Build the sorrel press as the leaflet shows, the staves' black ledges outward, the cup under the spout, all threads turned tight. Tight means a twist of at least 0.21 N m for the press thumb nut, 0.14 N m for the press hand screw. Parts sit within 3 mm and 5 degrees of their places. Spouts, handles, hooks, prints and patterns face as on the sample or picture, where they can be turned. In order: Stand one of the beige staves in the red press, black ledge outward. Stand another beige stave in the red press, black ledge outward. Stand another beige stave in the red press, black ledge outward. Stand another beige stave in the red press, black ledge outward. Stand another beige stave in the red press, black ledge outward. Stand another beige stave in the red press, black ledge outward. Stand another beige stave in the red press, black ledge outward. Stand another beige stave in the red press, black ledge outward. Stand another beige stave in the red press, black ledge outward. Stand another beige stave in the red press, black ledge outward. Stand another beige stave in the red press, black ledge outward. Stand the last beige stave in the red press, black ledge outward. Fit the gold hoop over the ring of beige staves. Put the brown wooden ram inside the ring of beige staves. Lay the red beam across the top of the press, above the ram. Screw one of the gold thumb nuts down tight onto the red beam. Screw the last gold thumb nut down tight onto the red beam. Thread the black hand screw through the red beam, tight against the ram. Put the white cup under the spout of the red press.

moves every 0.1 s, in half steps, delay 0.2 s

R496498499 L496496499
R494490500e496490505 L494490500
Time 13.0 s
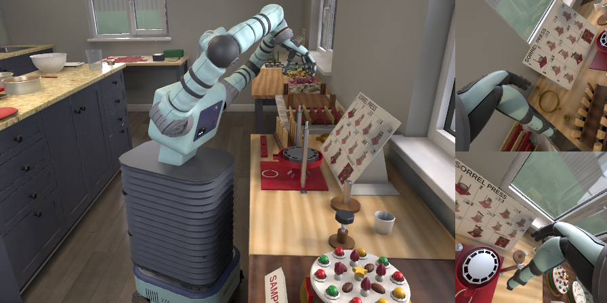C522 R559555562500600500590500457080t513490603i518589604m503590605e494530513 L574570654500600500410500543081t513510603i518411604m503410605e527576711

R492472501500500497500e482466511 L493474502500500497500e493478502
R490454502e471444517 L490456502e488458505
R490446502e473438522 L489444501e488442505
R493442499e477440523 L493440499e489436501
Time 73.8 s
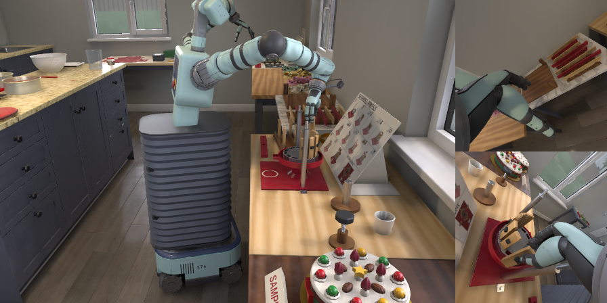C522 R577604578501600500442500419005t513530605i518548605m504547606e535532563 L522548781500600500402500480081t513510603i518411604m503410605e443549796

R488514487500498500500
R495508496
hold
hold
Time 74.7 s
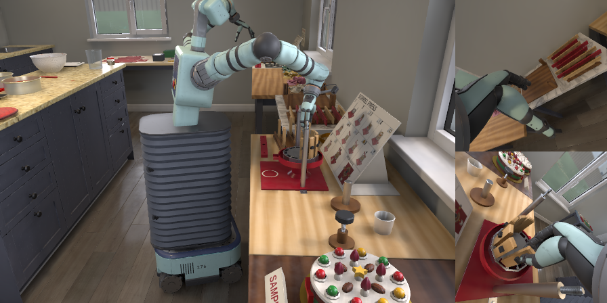C522 R572608573500600500444500417005t513530605i518548605m504547606e530533557 L522548781500600500402500480081t513510603i518411604m503410605e443549796

hold
hold
R501500498499494502500
R504502498500484503500
R503504500500482503500
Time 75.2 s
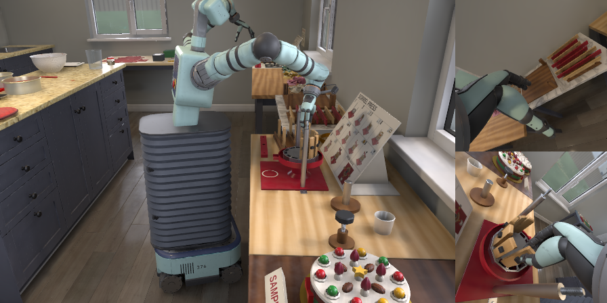C522 R572608573500600500444500417005t513530605i518548605m503547606e529533557 L522548781500600500402500480081t513510603i518411604m503410605e443549796

R498506499499490502500
R498508499
R498508499
R498508499
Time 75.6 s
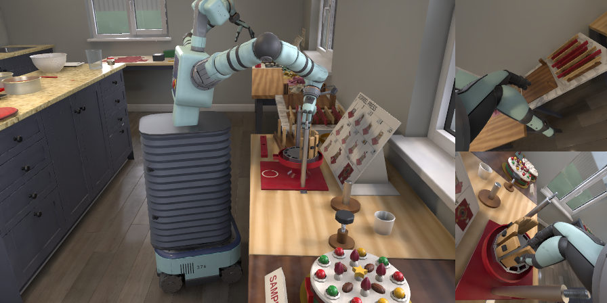C522 R573609573498600499453498412005t513530605i518548605m503547606e530533557 L522548781500600500402500480081t513510603i518411604m503410605e443549796

R498508499
R498508499
R497508500
R496508499
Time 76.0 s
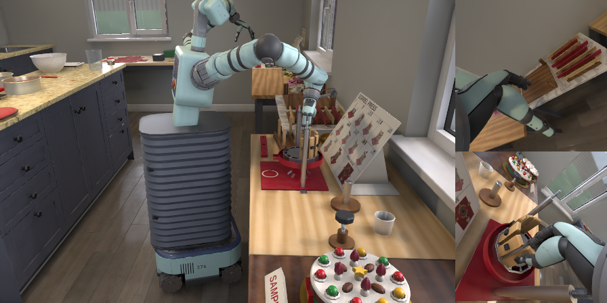C522 R573612573498600499453498412005t513530605i518548605m503547606e531534558 L522548781500600500402500480081t513510603i518411604m503410605e443549796

R497508497
R498504499
hold
hold
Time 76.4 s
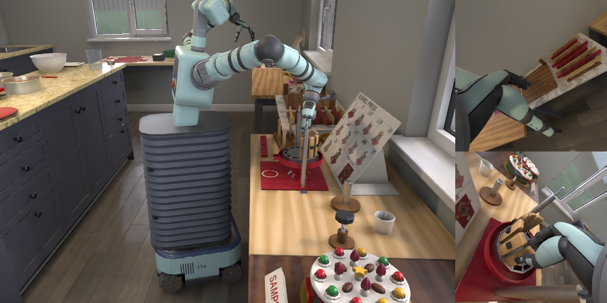C522 R573614573498600499453498412005t513530605i518548605m503547606e532535558 L522548781500600500402500480081t513510603i518411604m503410605e443549796

Rt500510497i500494498m500494498
R498496499t500503499i500498499m500498499
R498494499t500499500i500501500m500501500
R498492499t500499500i500501500
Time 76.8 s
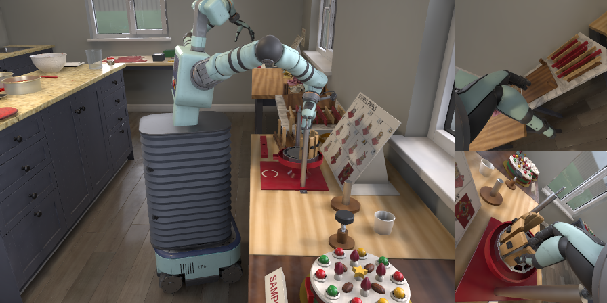C522 R573614573498600499453498412005t513530605i518548605m503547606e532535558 L522548782500600500402500480081t513510603i518411604m503410605e443549796

R498480499t500499500i500502500m500502500
R497466500t500498500i500503500m500503500
R497452500t500495500i500506500m500507500
R498442499t500490500i500510500m500511500e487490494
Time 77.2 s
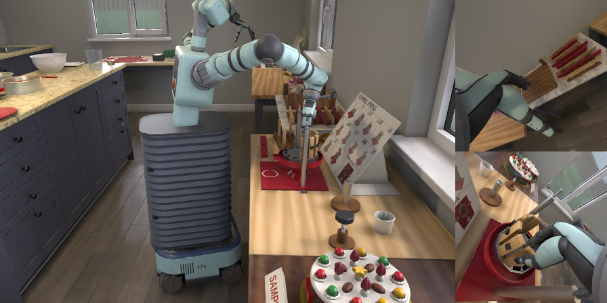C522 R573611573498600499453498412009t513527605i518550605m503549606e531534558 L522548781500600500402500480081t513510603i518411604m503410605e443549796

R498450499
R498466499
R498482499t500498499m500503499
hold
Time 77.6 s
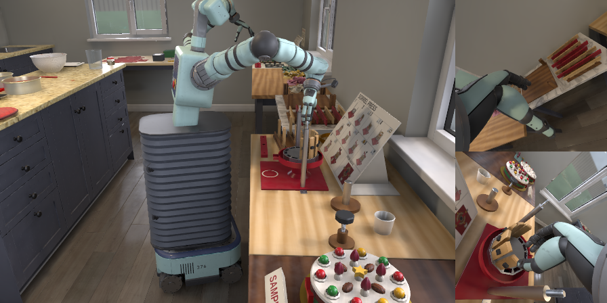C522 R573601573499600499453499412028t513519605i518559605m503559606e528532556 L522548781500600500402500480081t513510603i518411604m503410605e443549796

hold
hold
hold
B500500498
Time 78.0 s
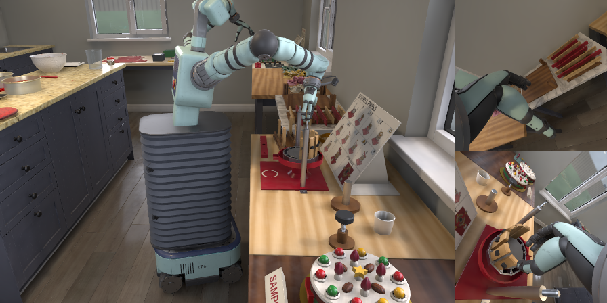C522 R573600573498600499453498412030t513518604i518560605m503561605e527531556 L522548781500600500402500480081t513510603i518411604m503410605e443549796

B499501489
B497503472
B494505455
R496496499 B493505444
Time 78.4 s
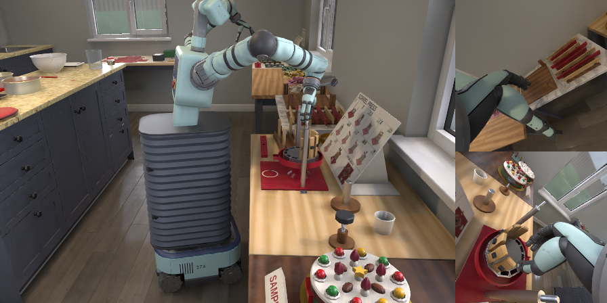C522 R571600570498600499451498413030t513518604i518560605m503561605e526531555 L525548780500600500402500483081t513510603i518411604m503410605e445549796

B493506441
B494506445
B495504454
B497502469
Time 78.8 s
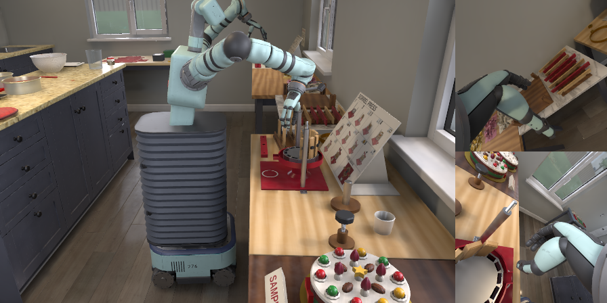C522 R550600553498600499437498422030t513518604i518560605m503561605e505531546 L539548768500600500400500499081t513510603i518411604m503410605e463549797

hold
hold
hold
hold
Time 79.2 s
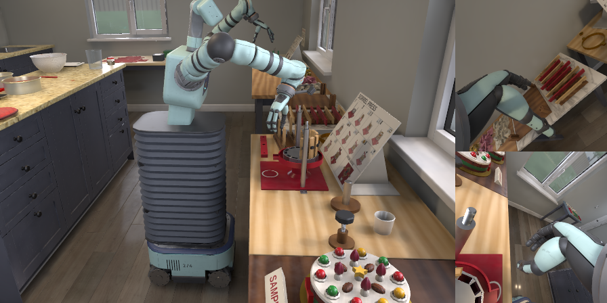C522 R541600547498600499431498427030t513518604i518560605m503561605e492531543 L546548761500600500400500507081t513510603i518411604m503410605e475549796

hold
hold
hold
hold
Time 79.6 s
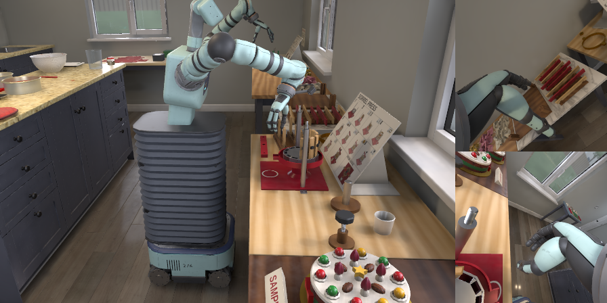C522 R541600547498600499432498427030t513518604i518560605m503561605e493531543 L546548762500600500400500507081t513510603i518411604m503410605e474549796

R500490516
R502484537500502500500
R510488565503506503500
R514494590506512505500
R517500608509518508500
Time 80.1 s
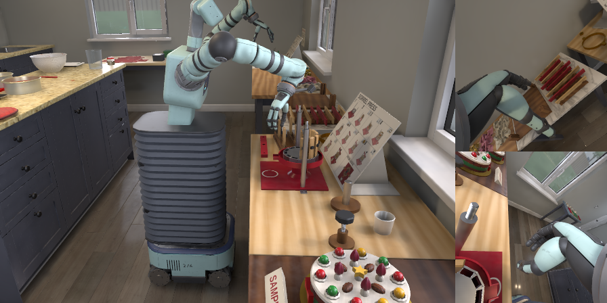C522 R541599551498600499431498428030t513518604i518560605m503561605e494530544 L546548761500600500400500506081t513510603i518411604m503410605e474549796

R518504616513524509500
R518508619516528509500
R518512619518530510500
R518514619519530509500
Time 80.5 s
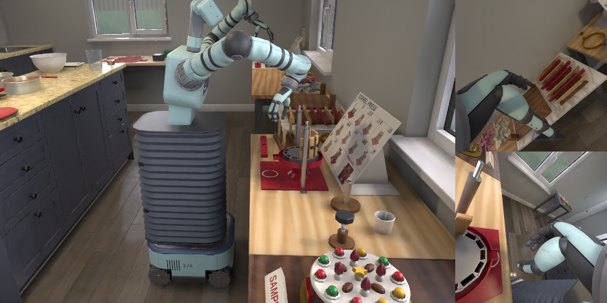C522 R545599573493600506423498437030t513518604i518561605m503561605e507531552 L546548762500600500400500506081t513510603i518411604m503410605e474549796

R518516619517530507500
R516518618519530506500
R518520616520530504500
R518520616520530504500
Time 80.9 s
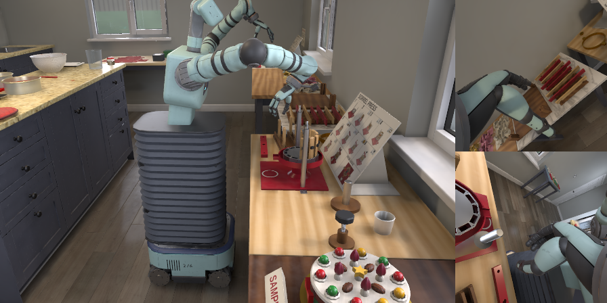C522 R549602600489598519411499455030t513518604i518561605m503561605e520539561 L546548762500600500400500507081t513510603i518411604m503410605e474549796

R515524617520530504500
R516528615521530503500
R516528612520528502500
R515532604516524500500
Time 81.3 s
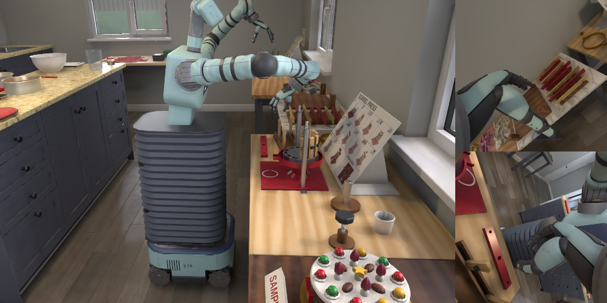C522 R553607626491594534403499475030t513518604i518561605m503561605e529551570 L546548762500600500400500507081t513510603i518411604m503410605e474549796

R512536593511518499500
R507538568507510498500
R506540542505506497500
R503536518
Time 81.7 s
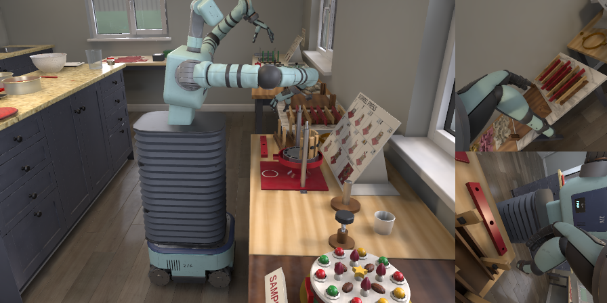C522 R557615650496589545400499492030t513518604i518561605m503561605e535563582 L546548762500600500400500507081t513510603i518411604m503410605e474549796

R499526504
R497512497
R497502497
R498498499
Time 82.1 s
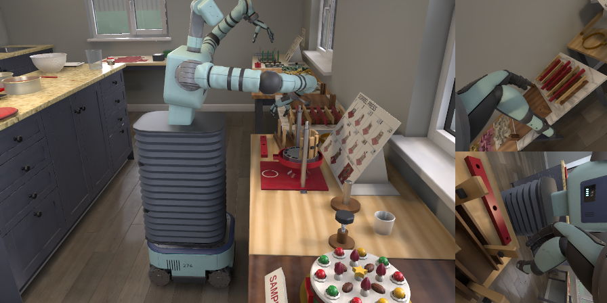C522 R558623656498588547400500494030t513518604i518561605m503561605e536569586 L546548762500600500400500507081t513510603i518411604m503410605e474549796

hold
R498498499t500502500i500497500m500498500
R497508497t500505500i500495500m500496500
R497518497i500495500m500496500
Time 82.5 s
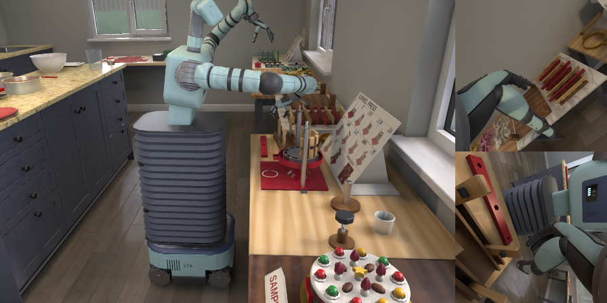C522 R558623656498588547400501494030t513518604i518561605m503561605e536569586 L546548762500600500400500507081t513510603i518411604m503410605e474549796

R497526497t500504500i500494500m500496500
R497528497499500502500t500503500i500494500m500496500
R497524497t500503500i500494500m500496500
R498516499t500503500i500494499m500496500
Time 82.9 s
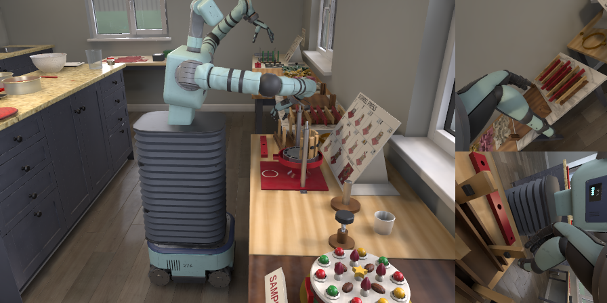C522 R558627656498588547400501494021t513522604i518555605m503557605e536571586 L546548762500600500400500507081t513510603i518411604m503410605e474549796

R498506499t500503500i500494499m500496500
R497500497t500503500i500495500m500496500
Rt500504500i500496500m500495500
Rt500499500i500501500m500495500
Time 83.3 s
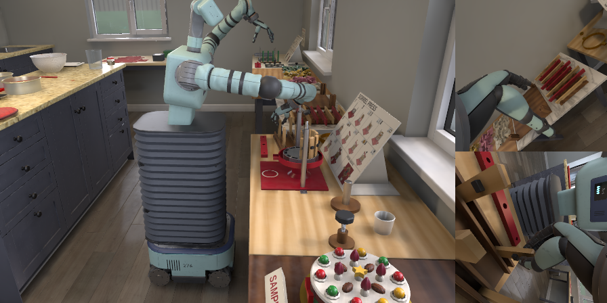C522 R558632656497589546400500494012t513525604i518548605m503552605e536574588 L546548762500600500400500507081t513510603i518411604m503410605e474549796

Rm500495500
R498494499m500495500
R498478499t500501500m500497500
R495458496500498500500t500507499i500496499m500500499
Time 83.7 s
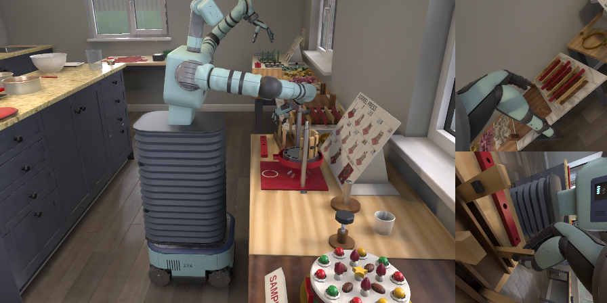C522 R558632656497589546400500494009t513525604i518547605m503547605e535574587 L546548762500600500400500507081t513510603i518411604m503410605e474549796

R486436482500492500500t501512497i499493498m500499498
R478422465501484498500t501515496i499491497m501497498
R468420440502470501500t501513496m501496498
R458424418500456503500i499491497m500495498
